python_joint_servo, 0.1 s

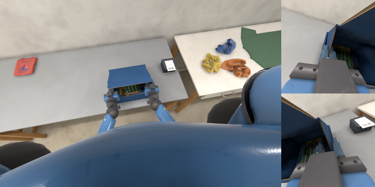R joints -18 -21 102 -61 -22 72, 493 -158 985, 94 -4 -33, -7 -99 -9, 33. L joints -25 -19 100 -64 -27 76, 497 123 986, 95 1 -32, 4 -100 9, 7. Torso joints 832. Base. Camera 87 -12 1734, 39 -8 -92, -20 -98 0
right.servo_j([-0.316, -0.365, 1.778, -1.068, -0.387, 1.254])
right.gripper.move(0.033)
left.servo_j([-0.431, -0.328, 1.753, -1.123, -0.468, 1.320])
left.gripper.move(0.007)
torso.move(0.832)
base.move(0.000, 0.000, 0.000)

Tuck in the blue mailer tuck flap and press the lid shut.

right.servo_j([-0.320, -0.384, 1.799, -1.067, -0.391, 1.254])
left.servo_j([-0.430, -0.326, 1.753, -1.105, -0.469, 1.307])
left.gripper.move(0.005)
